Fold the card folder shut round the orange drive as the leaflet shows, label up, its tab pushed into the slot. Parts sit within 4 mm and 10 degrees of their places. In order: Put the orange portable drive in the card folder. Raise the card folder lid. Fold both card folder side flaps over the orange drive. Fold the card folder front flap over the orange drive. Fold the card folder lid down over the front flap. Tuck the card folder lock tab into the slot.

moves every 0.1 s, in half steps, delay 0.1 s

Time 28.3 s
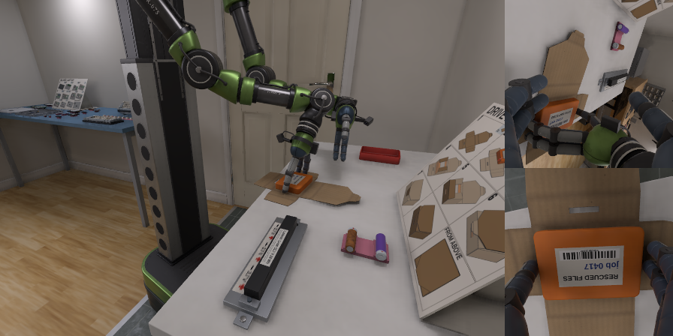C523 R531583425486598510551498586116t500436648i512570646m488568648e465503437 L566559428474561425485421441090t500554646i512447647m488447647e507515513

Rt500495499m500503499
Rt500493498
R498496499t500494498
hold
hold
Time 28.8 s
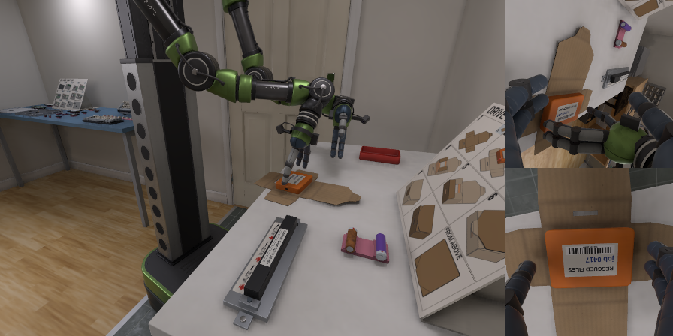C523 R531577425486598511550498586123t500430646i512570646m488570647e463505437 L566559432474561425485421441090t500554646i512447647m488447647e505515515

R497510501494502493500 L505508485499496497500
R497522501488506484500 L512520468496492494500
R499534502482508477500 L521534448493488490500
R499538502483508475500 L523546438492484488500
R499538502487506481500 L517554436492482488500
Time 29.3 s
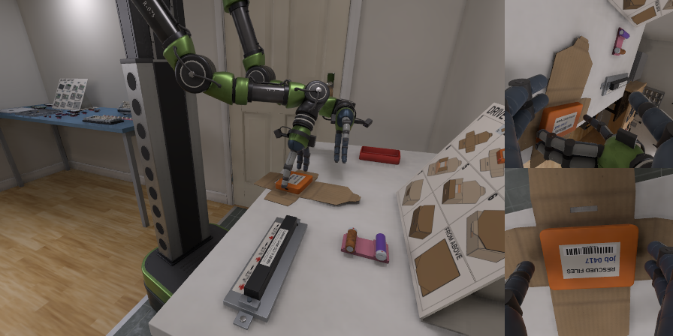C523 R531581424494600505553499585124t500429646i512570646m488570647e460506438 L568562428478560423485420442090t500554646i512447647m488447647e507515514

R497536501 L511558439491482485500
R498530499 L503556449492482488500
R498526499 L498550460494484489500
R498518499t500499500 L494540473
R497518501 L496528485498494495500
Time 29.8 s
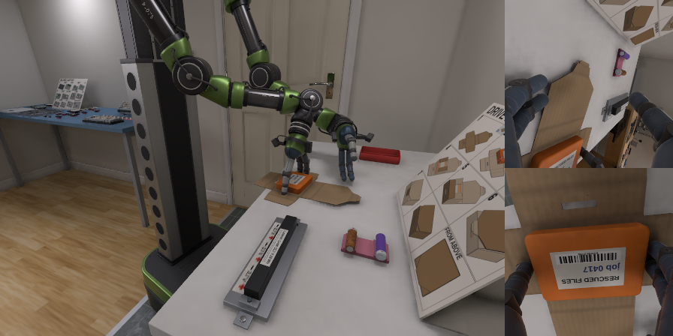C523 R532586425500600501554499584125t500428646i512570646m488571647e457508439 L571572417491557418485418445090t500554646i512447647m488447647e512512509

L493518486
L490510483
R496518498t500501500 L489504480
L488502482
L491500485
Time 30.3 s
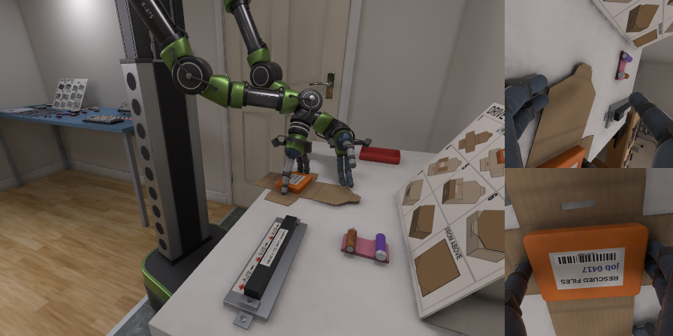C523 R532586425501600501554499584126t500427645i512570646m488570647e458507439 L569576414494556417485418445090t500554646i512447647m488447647e513511506

Ri500501501 L490500487
Rt500502501 L488496488
L488492488
Rm500501499 L485484489m500504501
Rt500503501 L484478491m500506501
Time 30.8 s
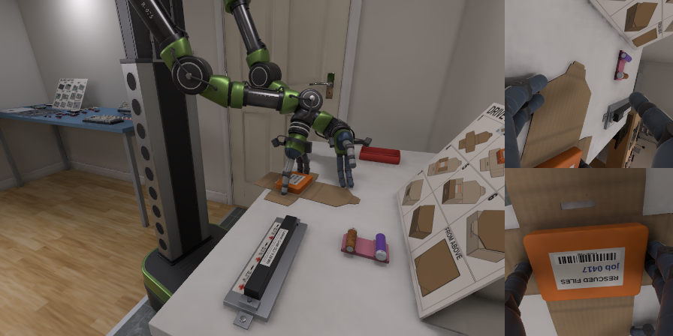C523 R532586425501600501554499584126t500427645i512571647m488570647e458508438 L568575412495557418484418444093t500554646i512447647m488442646e512512506

L485480494m500509502
Ri500500499 Lm500512502
Lm500514502
Lm500515502
Rt500504502 Lm500517502
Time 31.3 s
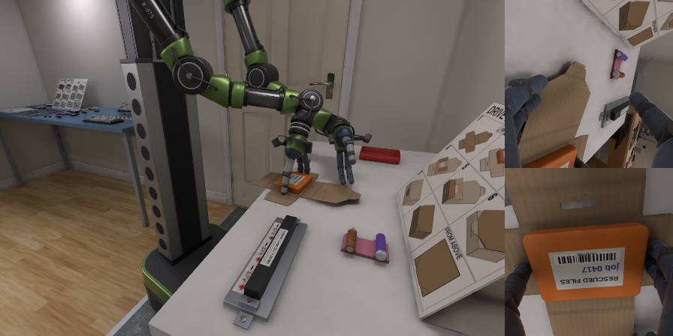C523 R532586425500600501555499584126t500427645i512571646m488571646e458507438 L568572412495557418483419445094t500554646i512447647m488440646e509513507

Lm500517502
Rt500505502m500501501 L491500496m500518501
Rt500505502 L491492496m500519501
Ri500500501 L488484497498500505500m500519501
Rt500505502 L487476499m500519501
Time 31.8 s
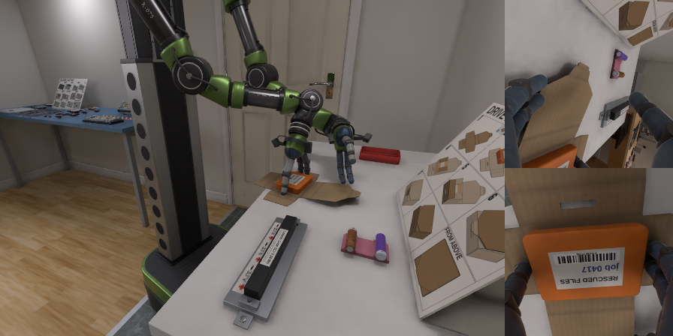C523 R532586424501600501556499583126t500427645i512570646m488571647e458507438 L568571412495557418483419444092t500554646i512447647m488443646e509513507

Rt500506502 L485470500m500519501
L482466501
L479466502m500518501
Rt500506503 L482474501m500518501
hold
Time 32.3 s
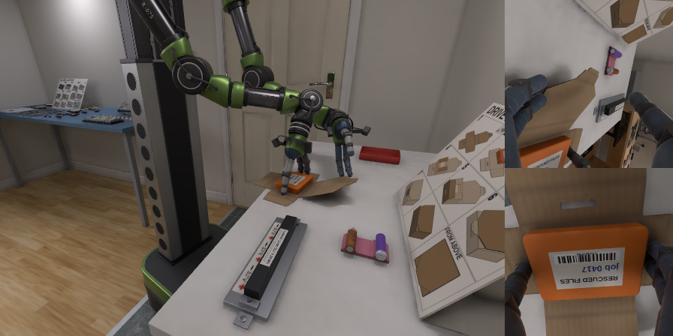C523 R532586424501600501556499583126t500427645i512571647m488571647e458507438 L566566413495557418483419444091t500554646i512447647m488446646e505515510

Rt500507503 Lm500519501
Rm500500499
Rt500505502m500501500
Rt500506502i500496501m500497501
Rm500496501
Rm500496501 L488490497498502504500
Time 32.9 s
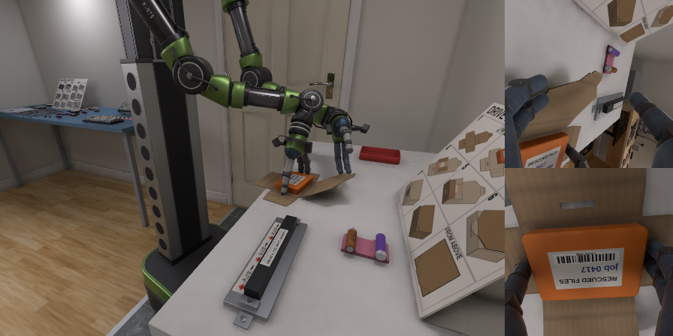C523 R532586424501600501556499583126t500427645i512571647m488571647e458507438 L565565413495557418483419444090t500554646i512447647m488448647e503515511

L482476501498504504500
Rt500506502 L473464508498506504500
Ri500498501m500498501 L467458516m500503500
Rt500505502m500498501 L477464532m500489500
Rt500504501i500498501m500498501 L503476547m500485500
